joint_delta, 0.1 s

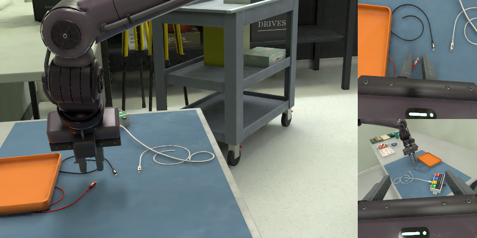R joints -6 52 13 117 -60 23 -132, 462 -180 297, 37 89 -26, 92 -40 -4, 110. L joints 69 32 -84 33 -67 25 -172, 612 273 42, 7 -50 -86, -99 -14 0, 18. Torso joints 786. Camera 428 1053 400, 3 -94 -34, -100 -2 -4

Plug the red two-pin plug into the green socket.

L512482419476541564521500
